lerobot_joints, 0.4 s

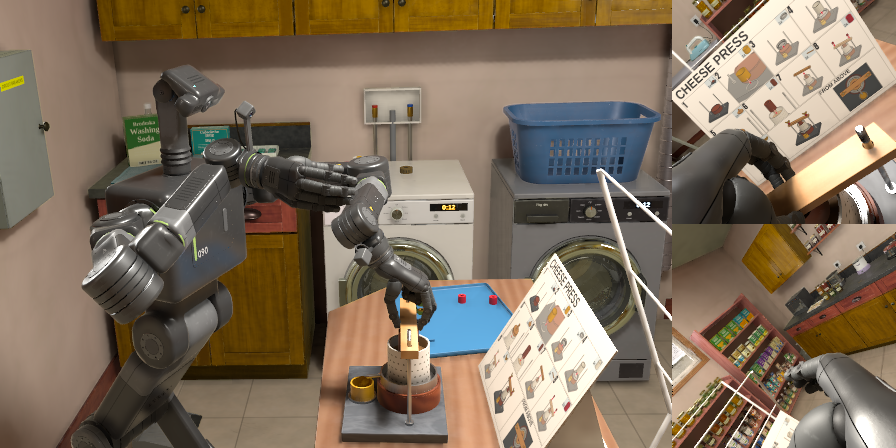R joints 98 50 -59 131 -145 93 -30, 476 -162 524, 80 57 -16, 59 -81 4, 96, tips 15 -12 123, 21 106 124, 4 106 125, -13 107 122, -28 104 102. L joints 96 9 -93 84 59 -92 97, 538 -13 194, 0 -1 -100, -93 -37 1, 27, tips 15 -25 124, 24 -67 125, 7 -67 125, -10 -43 56, -22 -42 51. Torso joints 348. Base. Camera 1035 -1310 874, -42 85 -32, 90 44 -3
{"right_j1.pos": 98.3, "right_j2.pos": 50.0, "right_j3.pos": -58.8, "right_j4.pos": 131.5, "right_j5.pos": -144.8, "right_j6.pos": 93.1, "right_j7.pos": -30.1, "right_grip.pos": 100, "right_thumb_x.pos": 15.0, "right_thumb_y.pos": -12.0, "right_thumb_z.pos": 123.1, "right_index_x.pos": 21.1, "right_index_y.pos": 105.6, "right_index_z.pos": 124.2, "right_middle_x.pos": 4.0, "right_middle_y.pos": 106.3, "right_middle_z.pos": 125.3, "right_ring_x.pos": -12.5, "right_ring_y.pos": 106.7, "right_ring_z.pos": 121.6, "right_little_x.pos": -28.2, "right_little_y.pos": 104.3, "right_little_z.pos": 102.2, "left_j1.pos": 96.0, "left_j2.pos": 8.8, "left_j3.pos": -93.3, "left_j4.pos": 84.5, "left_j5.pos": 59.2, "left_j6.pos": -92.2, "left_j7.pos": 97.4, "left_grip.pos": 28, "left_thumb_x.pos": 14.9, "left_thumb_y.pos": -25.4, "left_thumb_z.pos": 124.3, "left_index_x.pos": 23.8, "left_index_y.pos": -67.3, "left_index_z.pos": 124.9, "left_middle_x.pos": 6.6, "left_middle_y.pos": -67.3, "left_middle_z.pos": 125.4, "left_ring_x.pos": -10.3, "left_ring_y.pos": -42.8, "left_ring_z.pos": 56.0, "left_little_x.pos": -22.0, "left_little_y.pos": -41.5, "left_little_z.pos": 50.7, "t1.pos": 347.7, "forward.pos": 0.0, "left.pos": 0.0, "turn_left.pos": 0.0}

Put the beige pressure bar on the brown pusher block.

{"right_j1.pos": 98.3, "right_j2.pos": 50.0, "right_j3.pos": -58.8, "right_j4.pos": 131.5, "right_j5.pos": -144.8, "right_j6.pos": 93.1, "right_j7.pos": -30.1, "right_grip.pos": 100, "right_thumb_x.pos": 14.9, "right_thumb_y.pos": -12.0, "right_thumb_z.pos": 123.1, "right_index_x.pos": 21.1, "right_index_y.pos": 105.6, "right_index_z.pos": 124.3, "right_middle_x.pos": 3.9, "right_middle_y.pos": 106.3, "right_middle_z.pos": 125.3, "right_ring_x.pos": -12.6, "right_ring_y.pos": 106.7, "right_ring_z.pos": 121.6, "right_little_x.pos": -28.2, "right_little_y.pos": 104.3, "right_little_z.pos": 102.2, "left_j1.pos": 96.0, "left_j2.pos": 8.8, "left_j3.pos": -93.3, "left_j4.pos": 84.4, "left_j5.pos": 59.2, "left_j6.pos": -92.1, "left_j7.pos": 97.3, "left_grip.pos": 15, "left_thumb_x.pos": 14.9, "left_thumb_y.pos": -24.4, "left_thumb_z.pos": 124.3, "left_index_x.pos": 23.7, "left_index_y.pos": -67.3, "left_index_z.pos": 124.9, "left_middle_x.pos": 6.5, "left_middle_y.pos": -67.3, "left_middle_z.pos": 125.4, "left_ring_x.pos": -10.6, "left_ring_y.pos": -42.3, "left_ring_z.pos": 55.8, "left_little_x.pos": -21.3, "left_little_y.pos": -40.7, "left_little_z.pos": 51.4, "t1.pos": 347.7, "forward.pos": 0.0, "left.pos": 0.0, "turn_left.pos": 0.0}
